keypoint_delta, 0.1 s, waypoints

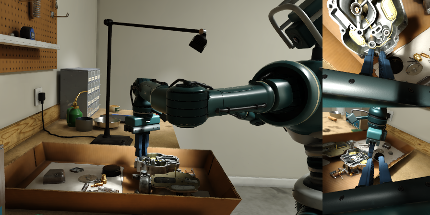R 72 190 1013, -71 21 -67, -69 -42 59, 12. L -48 290 881, 0 100 -1, -72 -1 -69, 12. Camera 368, 1 16 99, 100 -6 0

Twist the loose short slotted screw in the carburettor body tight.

R500500500503503497496499503 L500500500513500492487500508
